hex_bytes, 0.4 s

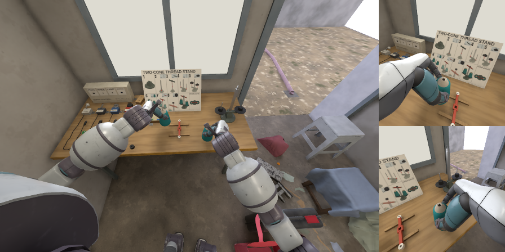R 114 621 470, -44 78 44, 71 -1 71, 29, tips 21 23 153, 22 89 155, 9 55 80. L -153 565 545, 48 80 36, 61 0 -80, 28, tips 21 -24 153, 22 -90 154, 8 -56 79. Base. Camera 752, 0 78 63, 100 0 0

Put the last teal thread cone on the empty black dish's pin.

811C715C8800800800E30800800800800800800800800800C7598AA1C78A7F9894E49800800800800800800800800800800800800
